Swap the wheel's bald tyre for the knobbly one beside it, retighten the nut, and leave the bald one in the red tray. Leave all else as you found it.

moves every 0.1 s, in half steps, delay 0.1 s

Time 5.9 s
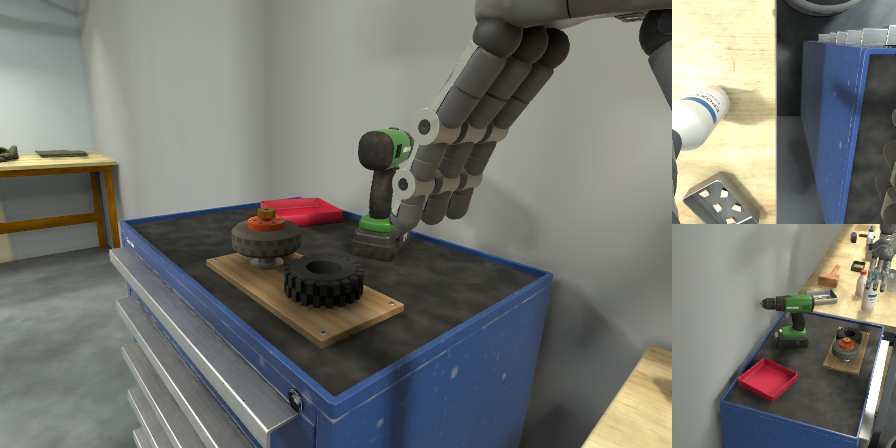C516 R534516306500600500437500578153t500408676i530590678m500590678r470590678e448398292

hold
Ri500503499r500503499
Ri500513494r500513494
Ri500520490r500520490
Ri500528482r500528482
Ri500522485r500522485
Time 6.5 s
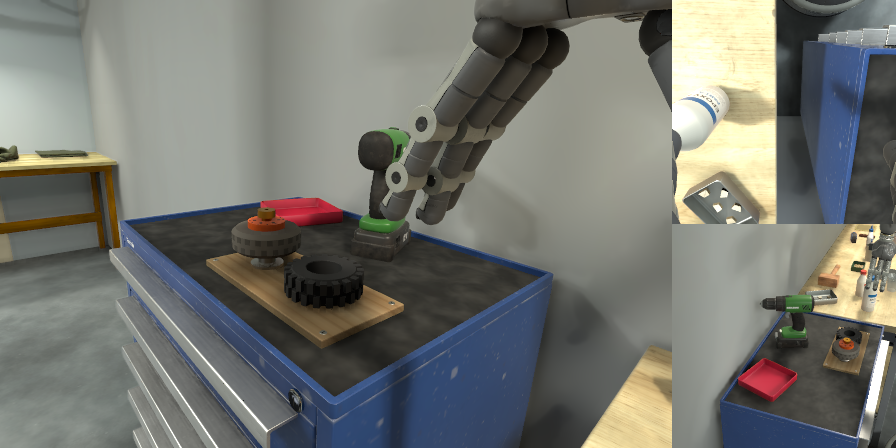C516 R534516306500600500437500578153t500408676i530609669m500590678r470609669e448398292

Ri500515489r500515489
Ri500507494r500507494
hold
Ri500501499r500501499
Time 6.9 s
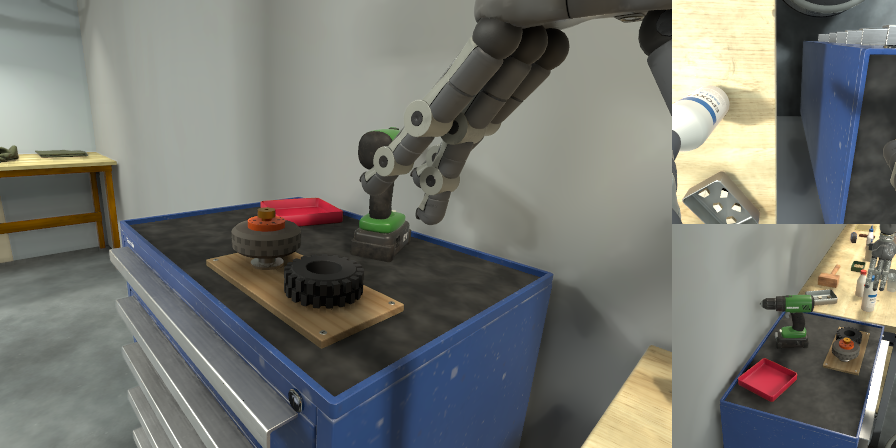C516 R534516306500600500437500578153t500407676i530621660m500590678r470621660e448398292

R500490500
R500476500i500503497r500503497
R500462500i500504496r500504496
R500454500
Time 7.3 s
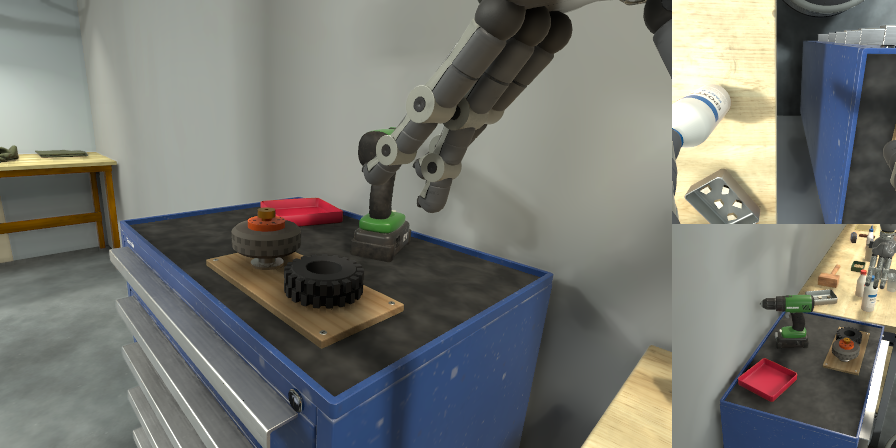C516 R533511306500600500437500578153t500407676i530621660m500590678r470621660e447397290

R500458500i500503497r500503497
R500468500
R500480500
R500492500i500503497r500503497
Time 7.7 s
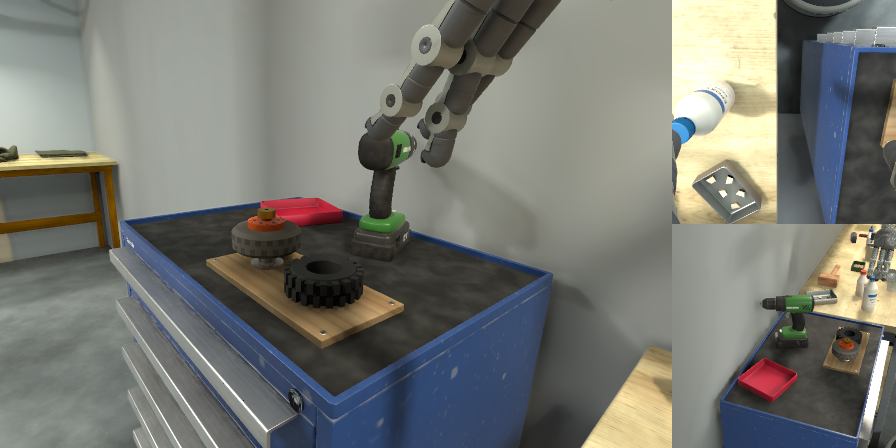C516 R533503306500600500437500578153t500407676i530620661m500590678r470620661e444396287

hold
Ri500503497r500503497
Ri500503497r500503497
Ri500503497r500503497 B500500503
Ri500503497r500503497 B500500512
Ri500503497r500503497 B500500524
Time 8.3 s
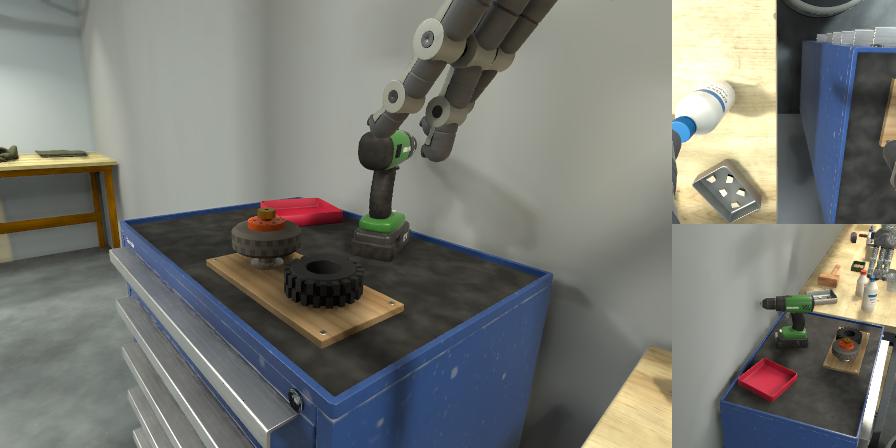C516 R533503308500600500436500577153t500407676i530617663m500590678r470617663e444396288

R499500503 B500500536
Ri500505496r500505496 B500500546
B500500555
R498498501 B500500563
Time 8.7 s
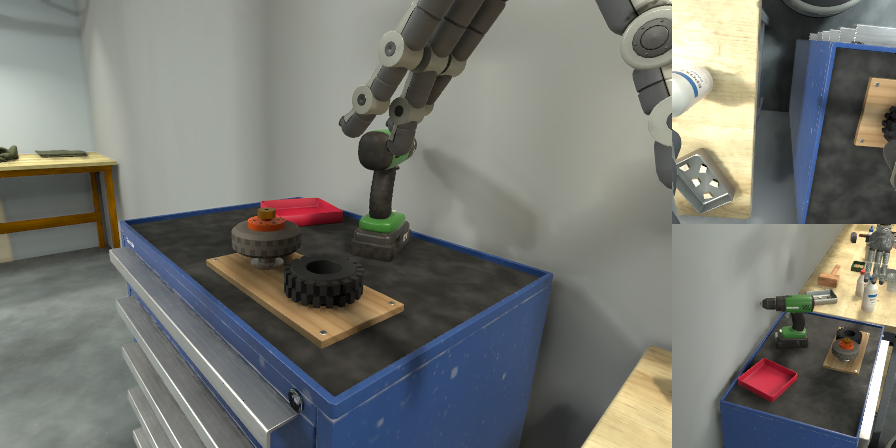C516 R526503324500600500426500568153t500407676i530619662m500590678r470619662e440396292

Ri500505496r500505496 B500500569
R499500503i500504496r500504496 B500500573
B500500576
R500500500i500504496r500504496 B500500577
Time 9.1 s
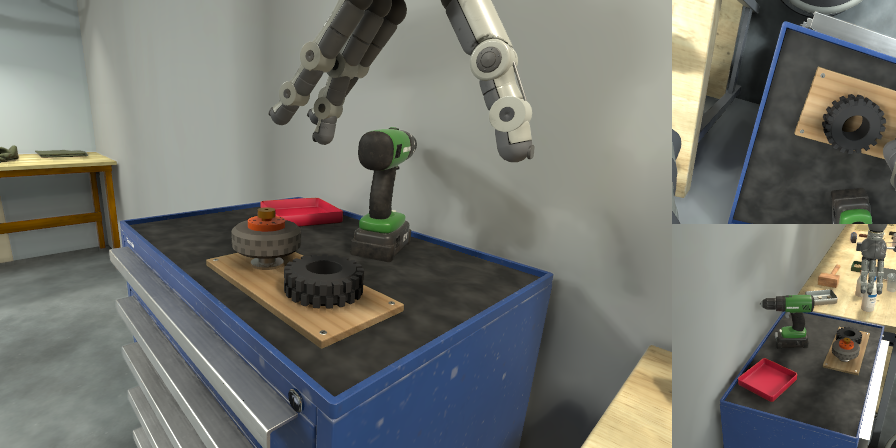C516 R509503349500600500413500550153t500407676i530621660m500590678r470621660e432396299

Ri500503497 B500500575
B500500572
B500500567
Ri500503497 B500500560
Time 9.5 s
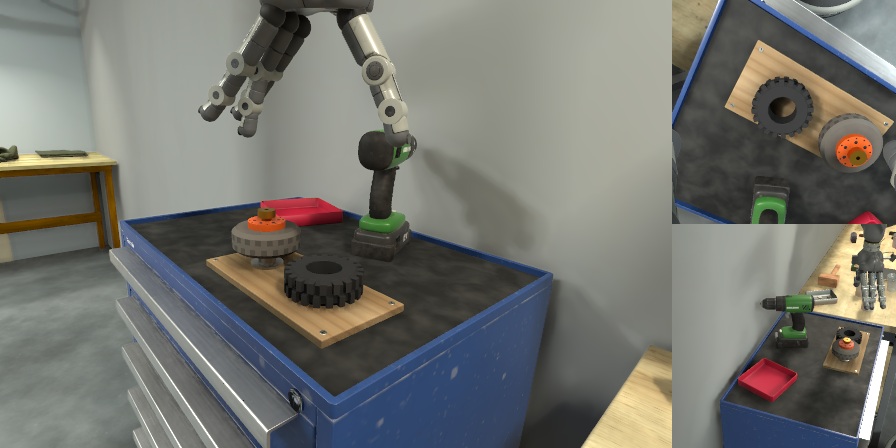C516 R489503367500600500405500532153t500407676i530620661m500590678r470621660e424396303

B500500552
R502500499i500503497r500505496 B500500543
Ri500503497 B500500532
R502500499i500503497r500503497 B500500520
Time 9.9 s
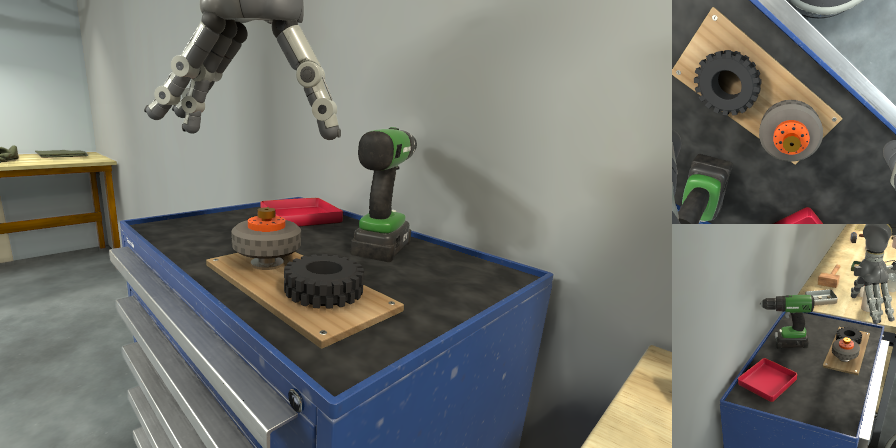C516 R473503377500600500401500517153t500407676i530618662m500590678r470623658e418396304

Ri500507494 B501500509
R504500498 B506500511
Ri500507494 B516500526
R497502504 B526501543
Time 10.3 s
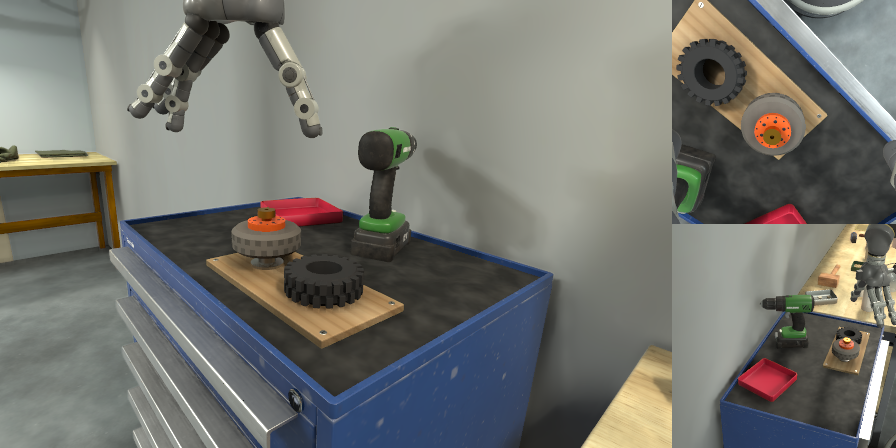C516 R468503381500600500401500513153t500407676i530623659m500590678r470625657e416396308

R494502507 B531501550
B529501545
B520501532
B508500514
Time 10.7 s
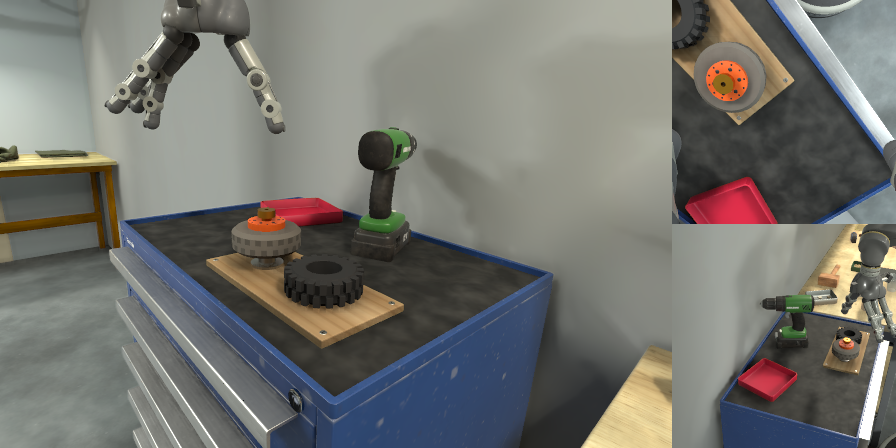C516 R450504403500600500400500498153t500407676i530625657m500590678r470625657e411396320

R504498494
hold
hold
hold
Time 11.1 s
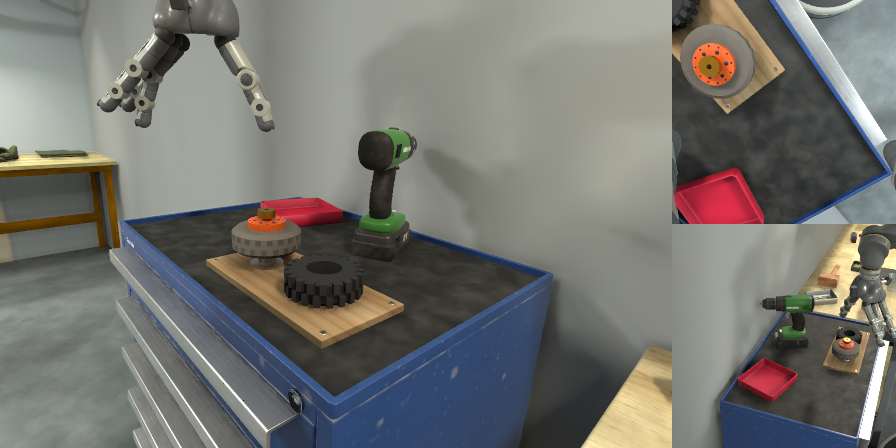C516 R451503402500600500400500498153t500407676i530625657m500590678r470625657e411396320

hold
hold
hold
hold
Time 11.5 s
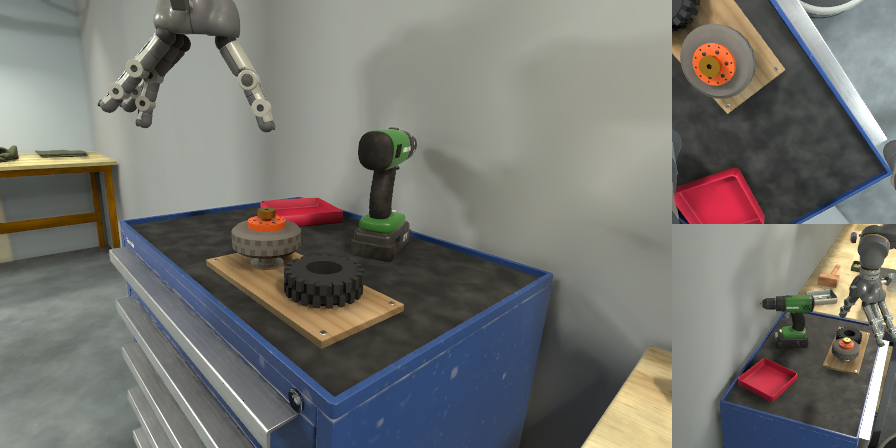C516 R451503402500600500400500498153t500407676i530625657m500590678r470625657e411396320

R507500486500516500500t500505500m500495500
R513500472500530500500t500512500m500488500
R517498466500536500500
R518498467500536500500t500510499m500490499
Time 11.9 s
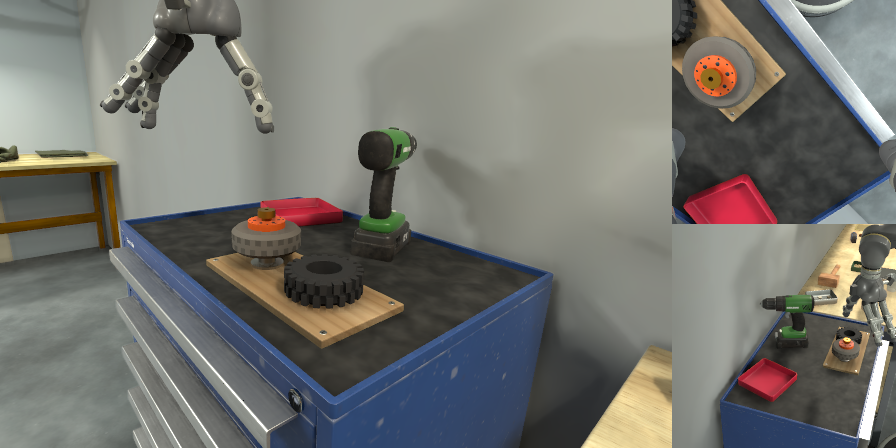C516 R453503397500600500401500516139t500417677i530625657m500580679r470625657e412395317

R516500468500536500500t500508499m500489499
R518500467500536500500t500507500m500491500
R518500467500534500500t500507500m500495500
R516500468498534501500t500501500m500498500
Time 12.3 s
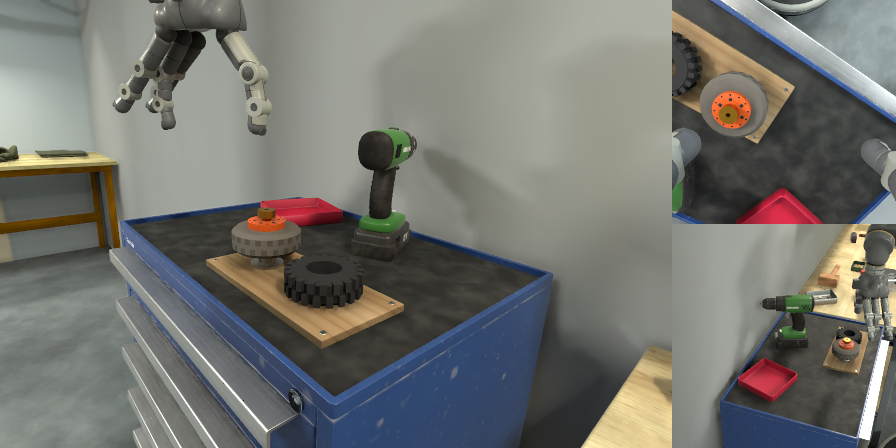C516 R456503391500600501408500540122t500425676i530625657m500570678r470625657e413394311

R516500468498536501500t500503501i500498501m500486501r500497503
R518500467500536500500t500499500i500500499m500499500r500500501
R518500467500534500500t500504500i500501499
R514500469500532500500t500503499
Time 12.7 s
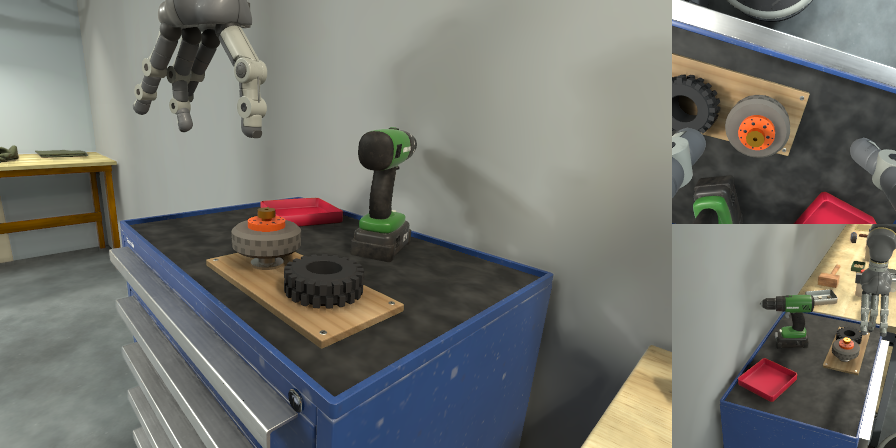C516 R461503383500600500425500566115t500427677i530624657m500565678r470624657e414393306

R507500481500520500500
hold
hold
hold
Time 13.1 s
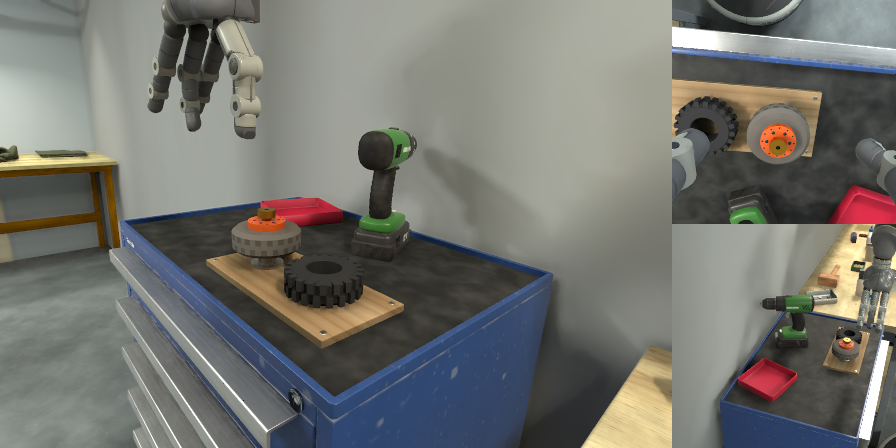C516 R461503381500600501431499572115t500429676i530625656m500568678r470623658e414393304

R515512513497500499500t500509500m500492500
R532526527500502500500t500513500m500488500
R546544542500504500500m500488500
R552558546500504500500m500488500
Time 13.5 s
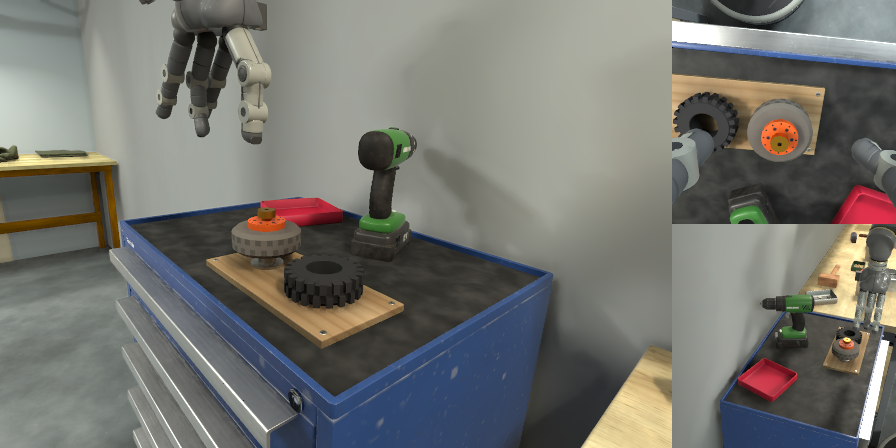C516 R467509386500600500432500573095t500439676i530625657m500558678r470623658e414395316

R545570539t500504500m500488500
R532574527502502499500t500504500m500490500
R518562514502504499500t500507500m500495500
R507544506t500509500m500497500
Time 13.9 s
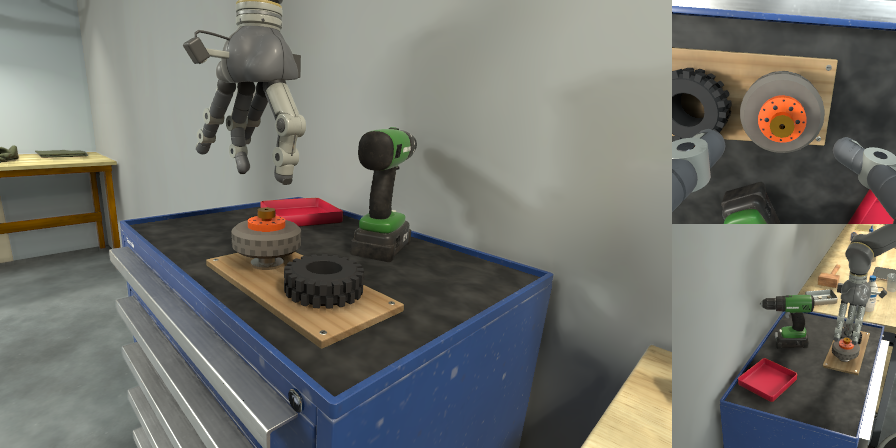C516 R475523392499600499433500574081t500443676i530625657m500547678r470623658e417402334

R500522500t500504500m500499500
R499506498t500506500i500497502m500487499r500499500
Rt500503500i500499500m500499500r500501499
R500500500t500506500i500499501m500493499
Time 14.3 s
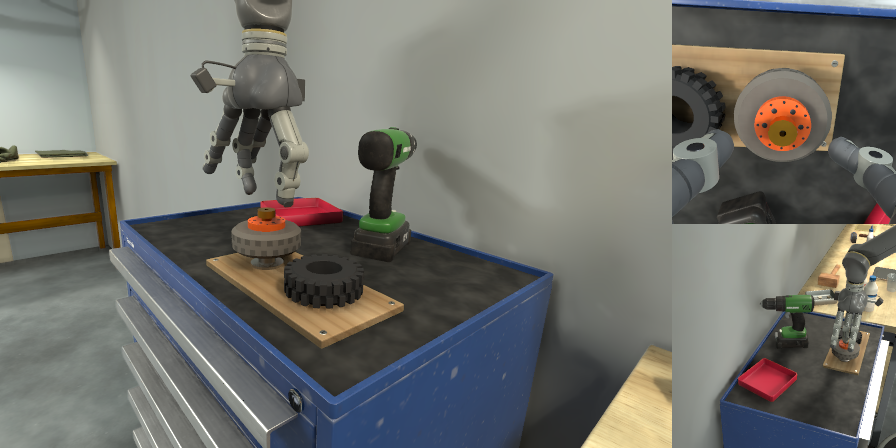C516 R475527392500600500434500575068t500450676i530623658m500541678r470621660e417402335

R501504502t500504500i500502499m500497500r500504496
R501518502t500511500m500488500e496508515
R500532500t500512500m500489501
R500534500t500512500m500489501
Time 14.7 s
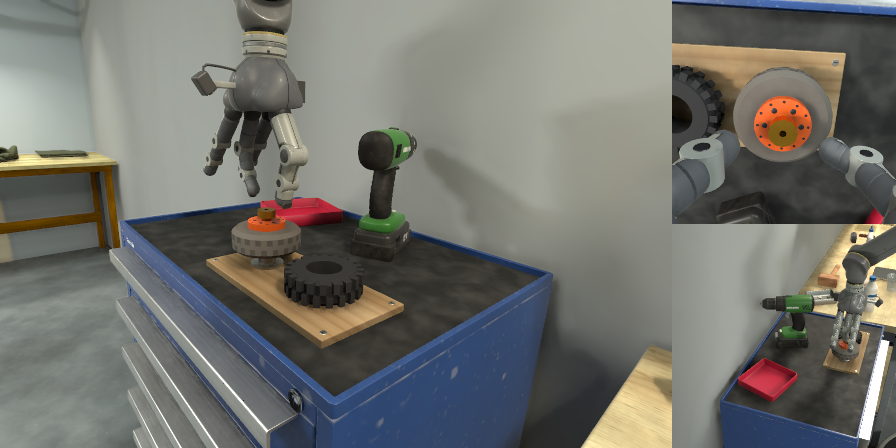C516 R475530393500600500434500575054t500457676i530625657m500534678r470620661e417404338

R500526500t500512500m500488500
R499514498t500512500m500487500
R500504500t500512500m500489500
R500500500t500512500m500499500
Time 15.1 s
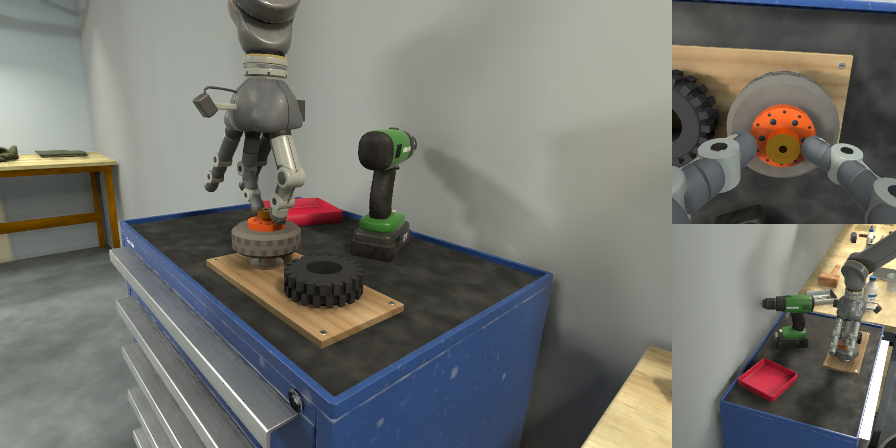C516 R475534393500600500434500575028t500470676i530624657m500521679r470620661e417405340

Rt500503500m500497499
Rt500508497i500498501m500483493r500503498
Rt500515493i500495504m500467485r500499501
Rt500522490i500492507m500460479r500495504
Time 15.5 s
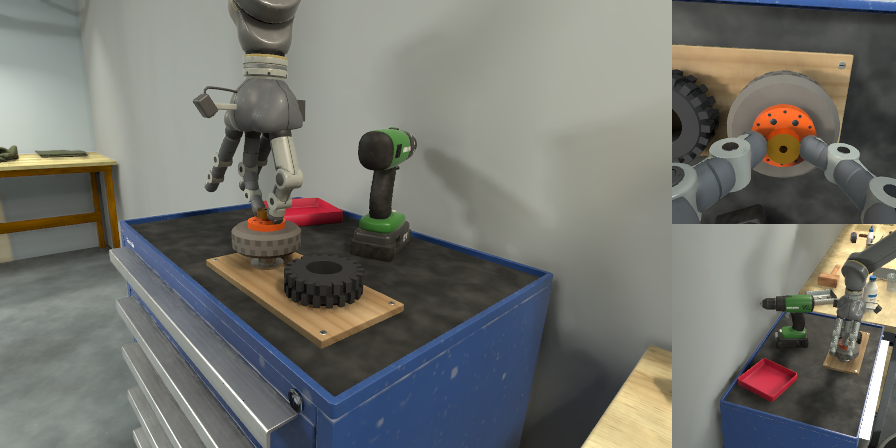C516 R475534393500600500434500575022t500475676i530622660m500520679r470621661e418405340

Rt500522490i500493506r500491507
Rt500524490i500494504m500461480r500491507
Rt500523490i500494504r500492505
Rr500494504
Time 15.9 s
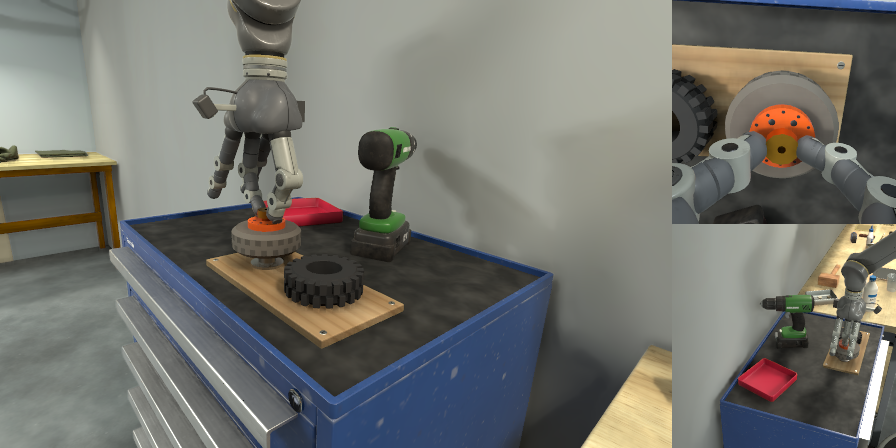C516 R475534393500600500434500575021t500475675i530610669m500519678r470612667e418405340

hold
R502498499499492498500i500503498r500494504
R502498499499454498500
R502498499500414500500
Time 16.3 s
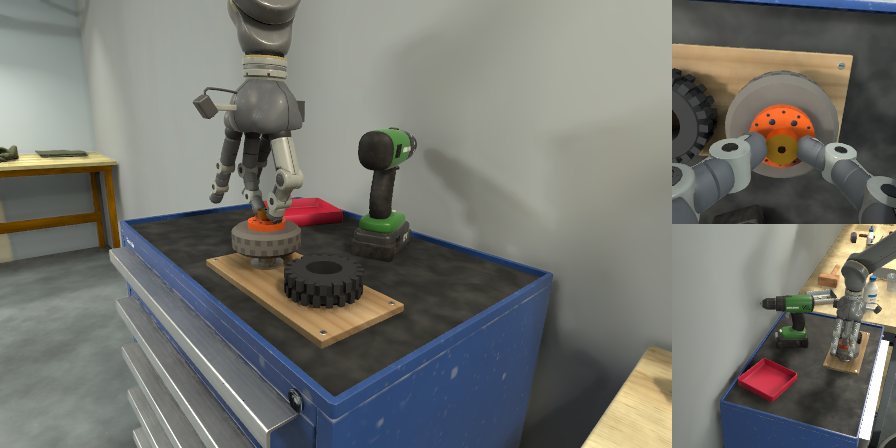C516 R475534393500600500423500564020t500475675i530605672m500519678r470605672e419405339

R502498499500394500500i500503498r500499500
R502500499500390500500
R502498499500390500500e518496487
R503498501502398499500m500462480r500497501
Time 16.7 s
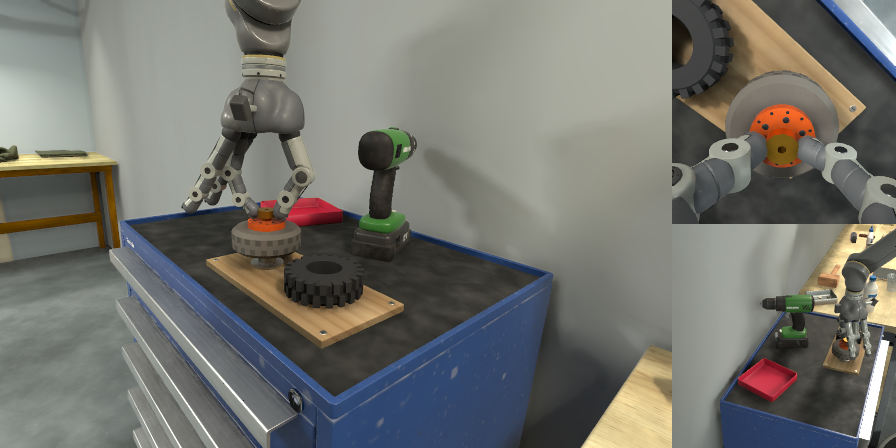C516 R475534393500600500400500498020t500475675i530605672m500519678r470603673e424403335

R503500501502438499500r500495502
R503498501500480500500
Rr500495502
hold
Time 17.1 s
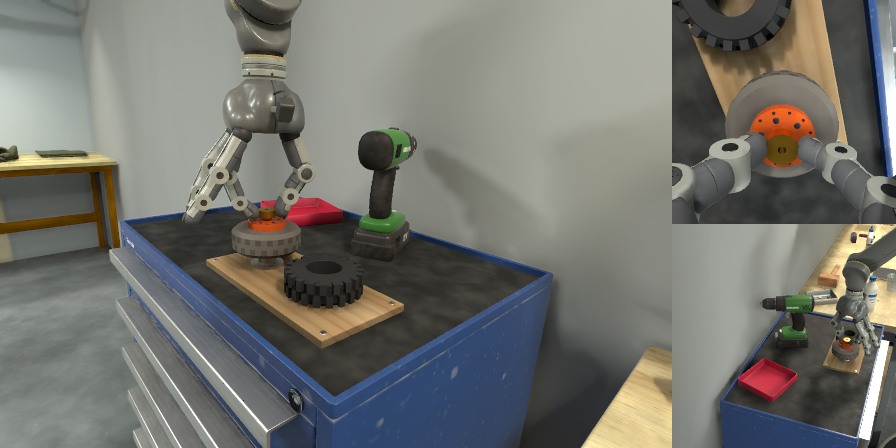C516 R475534392499600500408499461020t500476675i530605672m500519678r470597675e425403334

Rt500517493i500502499m500470486
Rt500506498i500501500m500489497r500501500
R502496504t500499500m500501500r500502499
Rt500498500m500502500r500502499e507498492
R497498504t500497500m500502499
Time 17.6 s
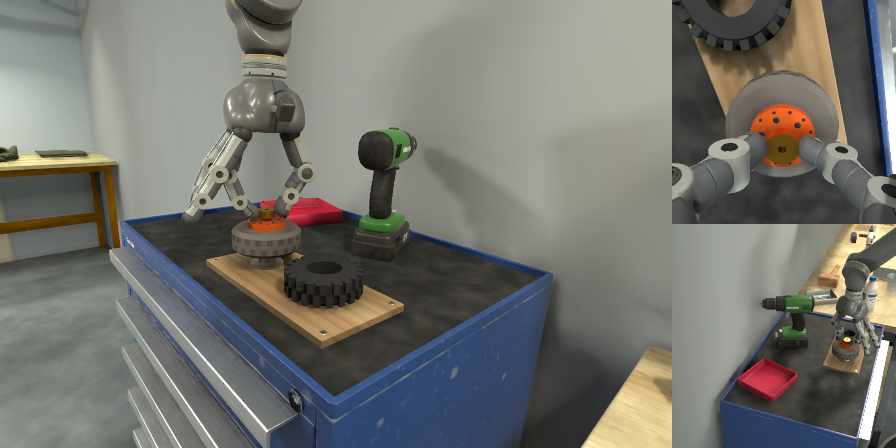C516 R475534393500600500408499461024t500474676i530605672m500522679r470597675e426403334

R477500508t500496500m500502499
R455500512t500494500i500509494m500508499r500513493
R447500505i500515489m500507500r500517490
R448502489500500500500i500512491m500505500r500516490
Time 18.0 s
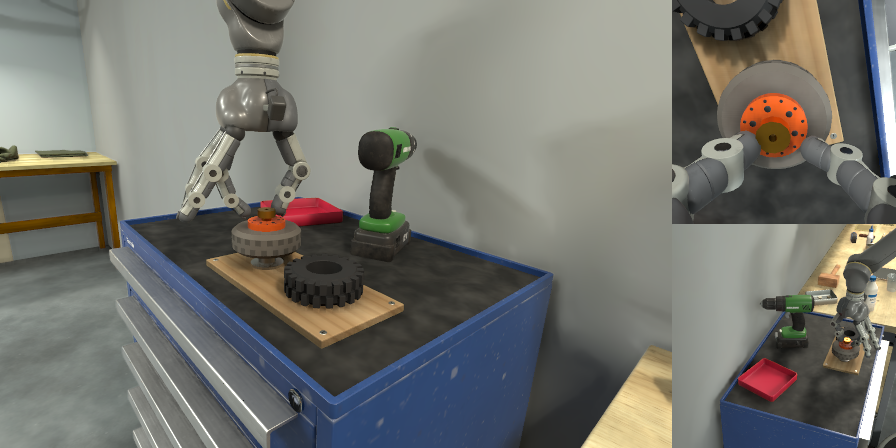C516 R470534395500600500408500461038t500465676i530608670m500526678r470604672e424402332

R450502459i500506495m500501500r500515489
R462502438t500505499i500505496r500511491
R510502440t500505499i500506495r500508493
R555498467t500504500r500504496
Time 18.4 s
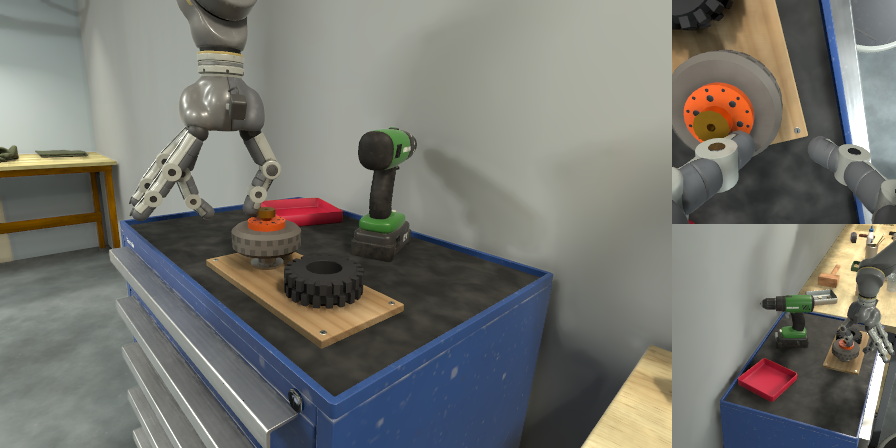C516 R461534386500600500408501460039t500467676i530615665m500529678r470621660e421399325

R564502499t500502500i500505496
R549502524i500505496r500502499
R528500540t500495502r500501500
R509500553t500493502i500505495
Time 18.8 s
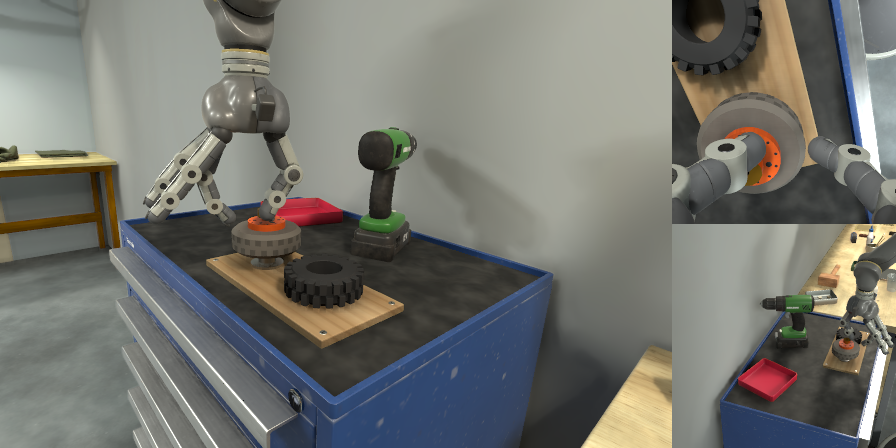C516 R473534385500600500408500462032t500474675i530620661m500529678r470625656e425401329

R482502551
R461502536t500498500
R457500511t500501500i500503497
R454500491i500503497
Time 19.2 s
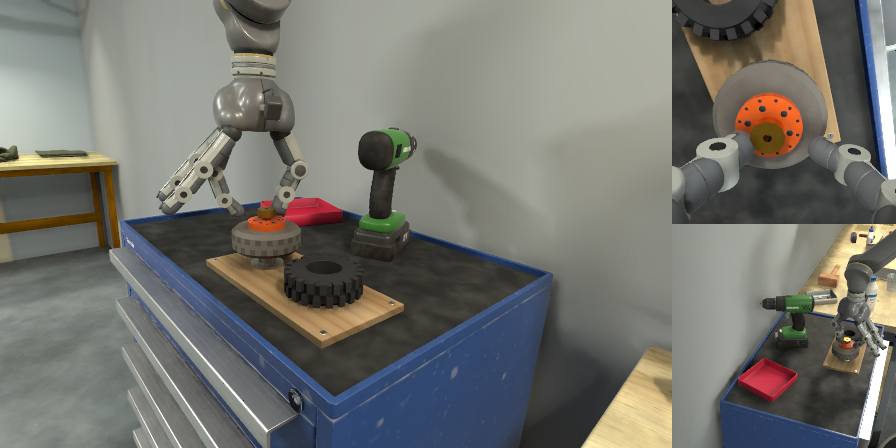C516 R469534394500600500408500461043t500463677i530620661m500529678r470625657e424402332

R451502461t500506499i500503497
R460502437t500508499i500503497
R510502436t500509498i500503497
R557500467t500504499i500503497
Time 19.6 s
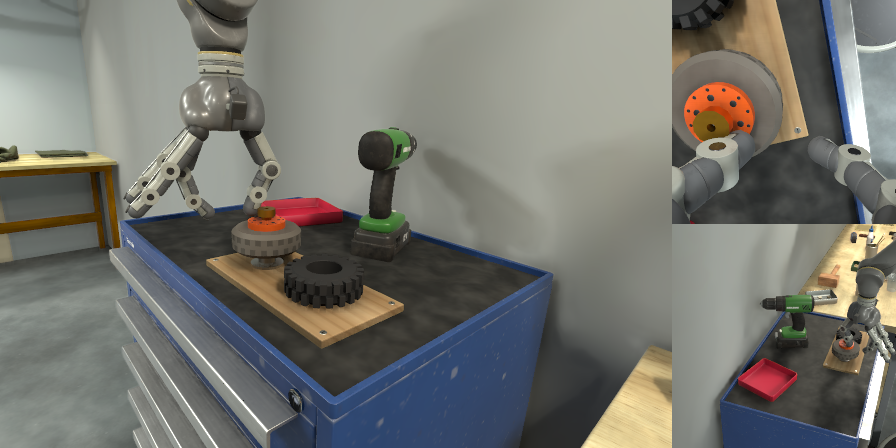C516 R462534385501600501408501461037t500469676i530618663m500529678r470625657e421399324

R563502502t500501500i500503497
R545502525t500498501
R525500539t500495501i500505496
R509498551t500493501
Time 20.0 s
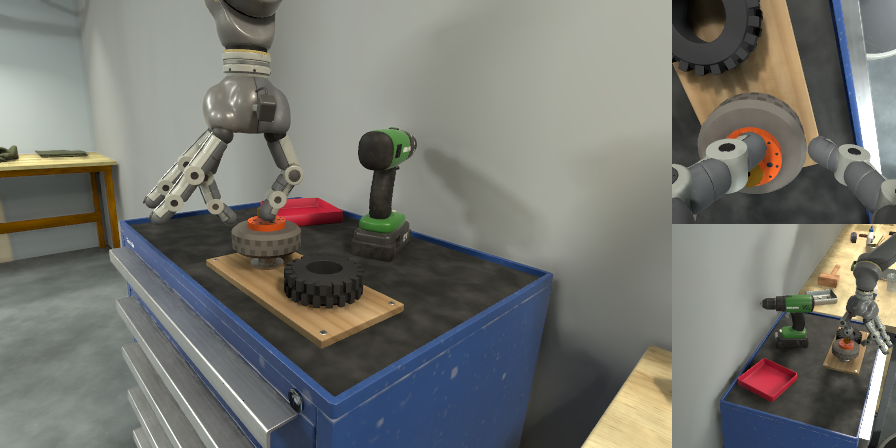C516 R473534387500600500407500462035t500471676i530616664m500529678r470625657e426401329

R483502550t500495501
R468502535i500505496
R460498514i500505496
R458500500t500502500
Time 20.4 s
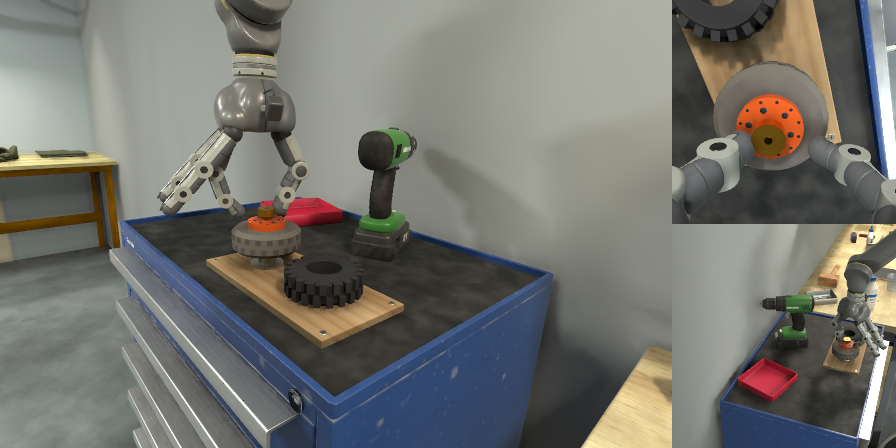C516 R469534394500600500408500462043t500463677i530622660m500529678r470625657e425402332

R455502484t500505499
R457500465t500508498
R475500441t500509498
R503502430t500508498
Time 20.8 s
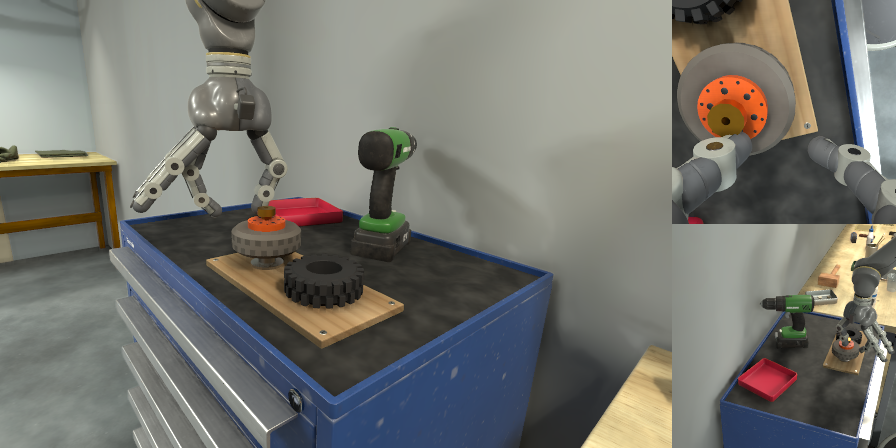C516 R461534388501600500408501460038t500468676i530625657m500529678r470625657e421399326

R538502454
R558500486t500501500
R552500517t500498501e514512531
R536500539
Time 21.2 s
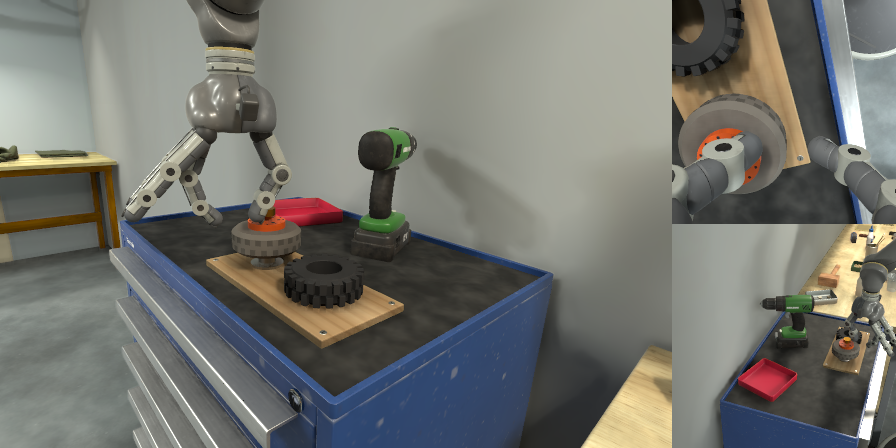C516 R471534384500600500408500461035t500471675i530625657m500529678r470625657e424399326

R514500544
R502500543
R500500538
R503502525
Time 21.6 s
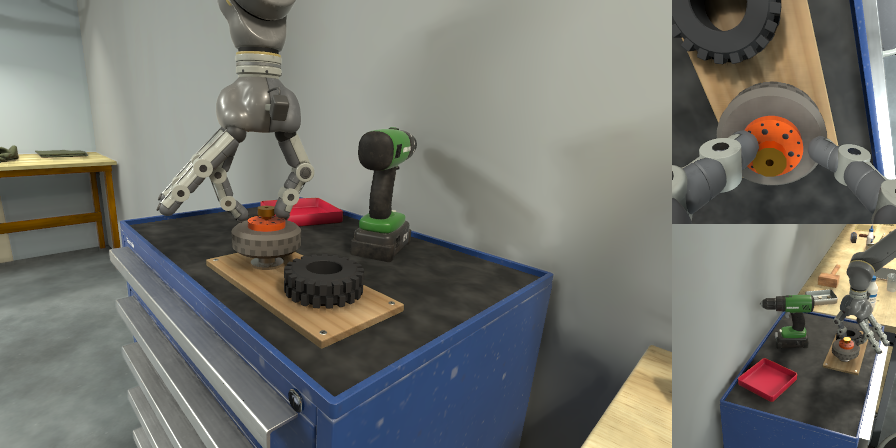C516 R474534391500600500408500462038t500468676i530625657m500529678r470625657e426402333

R505500511
R504498503
hold
hold
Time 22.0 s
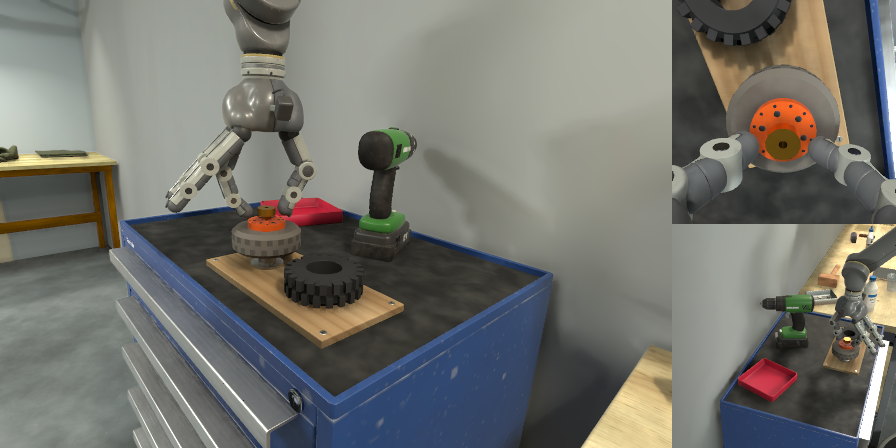C516 R475534394500600500408500461038t500468676i530625657m500529678r470625657e426403334

R481500502
R465500505
R457500502
R456500496
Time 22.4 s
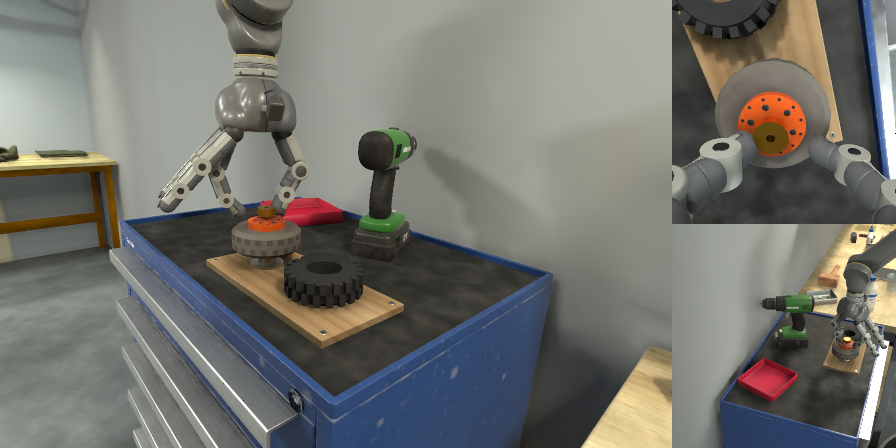C516 R470534394500600500408500461040t500466677i530625657m500529678r470625657e424402332

R456500481t500505499
R461500463t500507498
R481502445t500506498
R505502436t500503499
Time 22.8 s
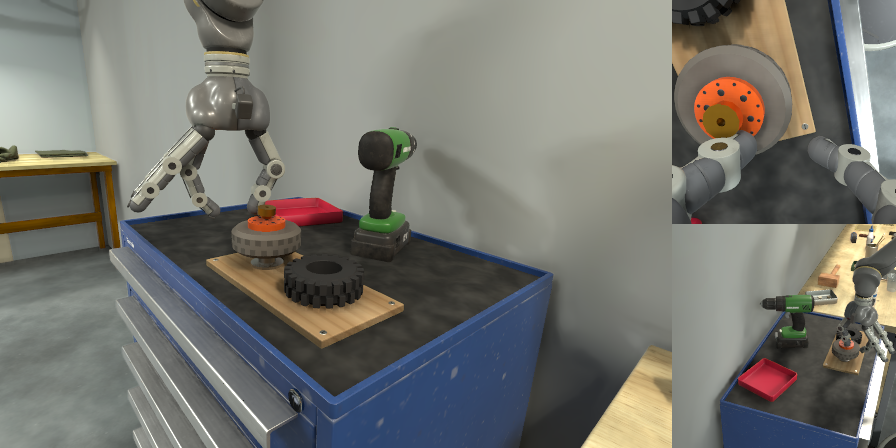C516 R461534388500600500408500461037t500470675i530625657m500529678r470625657e421399326

R537500456500500500500t500500501
R559498485t500499501
R554500517
R536502539t500499500
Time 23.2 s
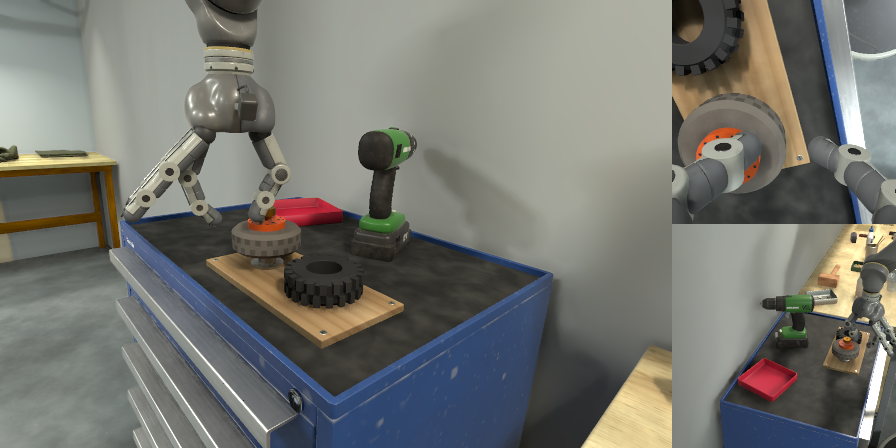C516 R471534383500600500408500461037t500470676i530625657m500529678r470625657e424399326

R514500544
R498500543
R482500537
R472500529
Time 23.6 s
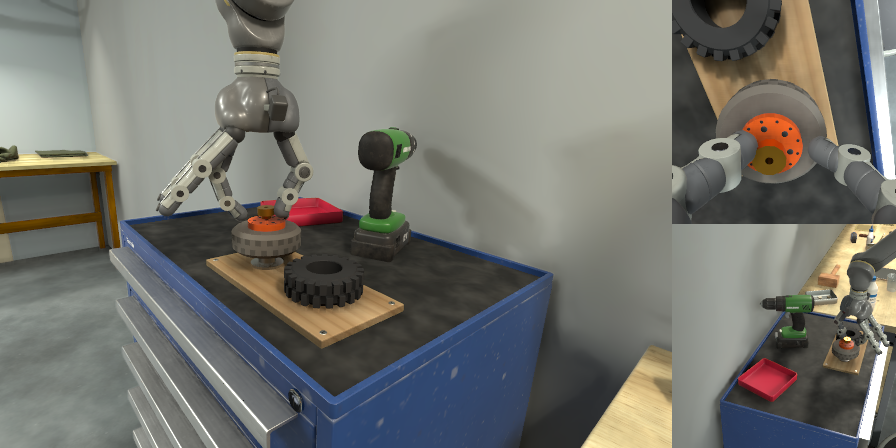C516 R472534393500600500408500461040t500466676i530625657m500529678r470625657e425402332

R461500512t500504499
R459500497
R458502480t500505499
R463502464
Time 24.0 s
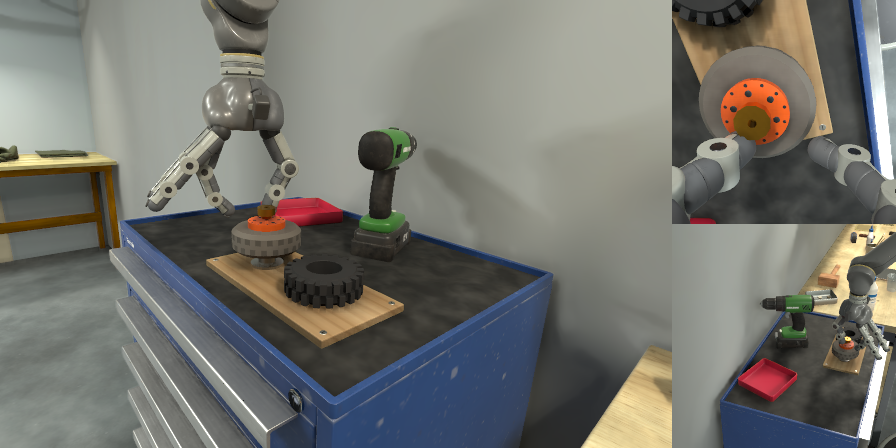C516 R464534393501600500408501461038t500468676i530625657m500529678r470625657e422401330

R482500447
R502498439
R534498455t500499500
R559500484e515506513
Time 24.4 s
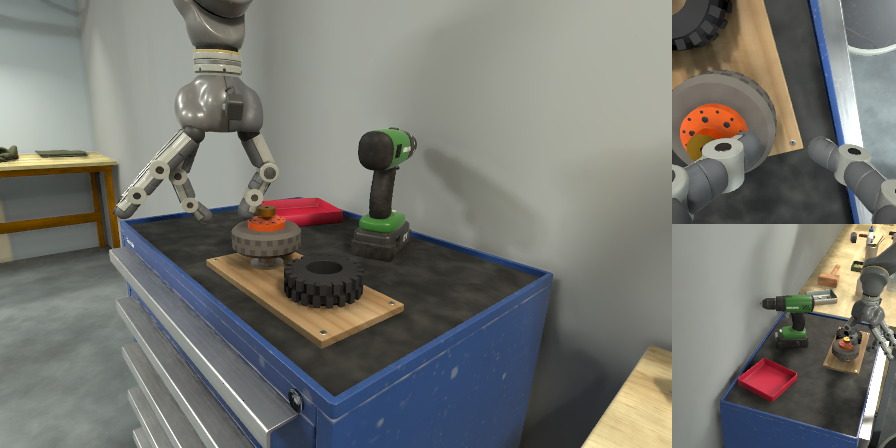C516 R463534383501600501408501461036t500470676i530625657m500529678r470625657e422398323

R555502518
R534502539
R514500544
R502498543
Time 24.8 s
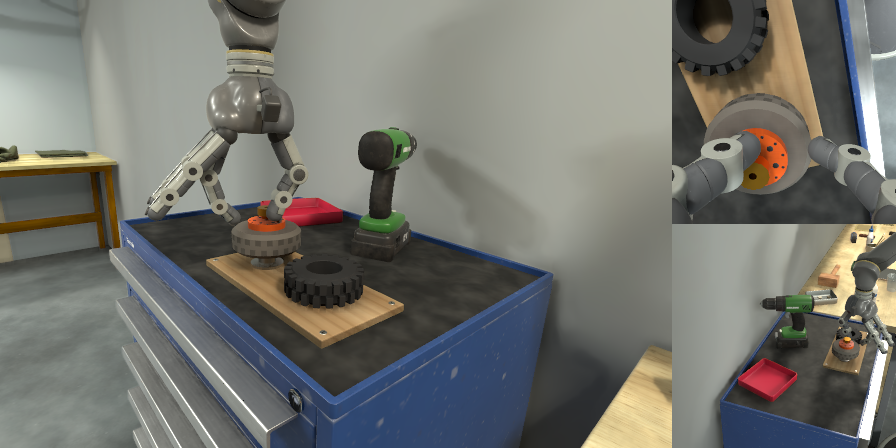C516 R474534388500600500408500461038t500468676i530625657m500529678r470625657e425401330

R501500535t500501500
R504502522
R505500511
hold
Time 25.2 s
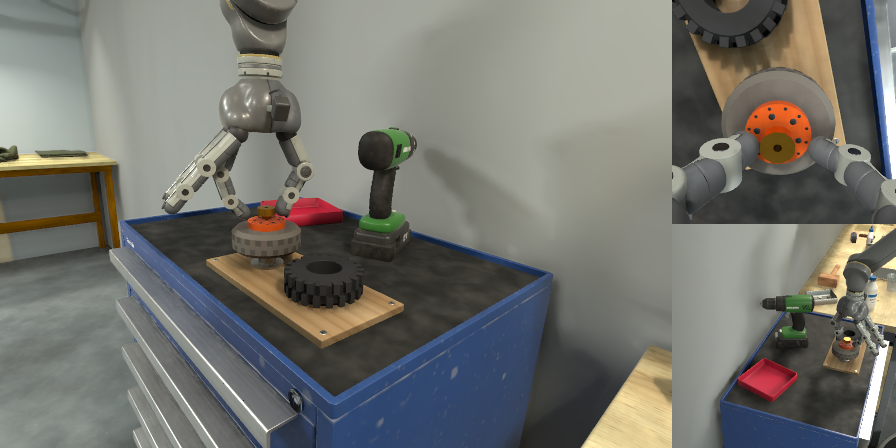C516 R474534393500600500408500461037t500469676i530625657m500529678r470625657e426403334

hold
hold
R502498495t500505500m500495500
R505498491
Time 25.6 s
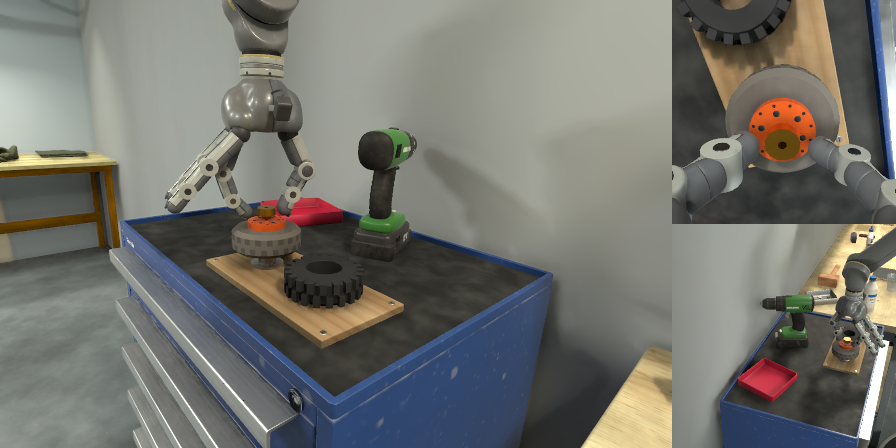C516 R474534394500600500408500461037t500469676i530625657m500529678r470625657e426403333

R506496493t500505500m500495500
Rt500505500m500495500
Rt500505500m500495500
Rt500505500m500495500
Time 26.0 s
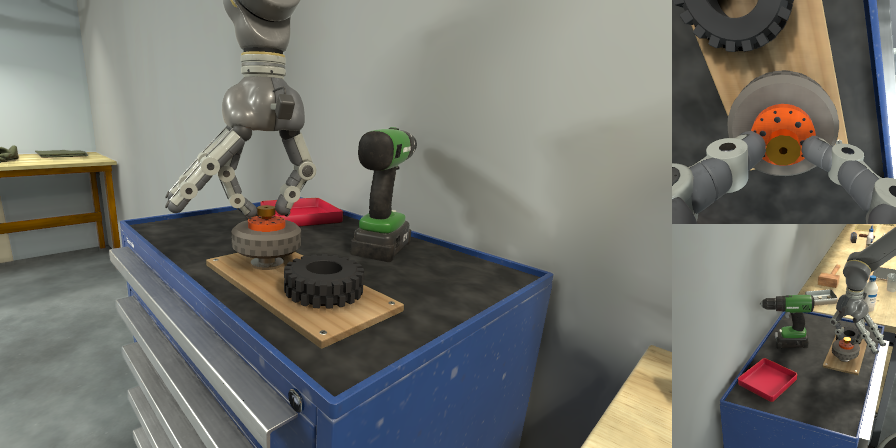C516 R475534392500600500408500461025t500475676i530625657m500523678r470625657e426402333

Rt500501500m500499500
Rt500504498i500498502m500493497r500499501
Rt500507497i500493506m500487495r500495504
Rt500510496m500483493r500492507
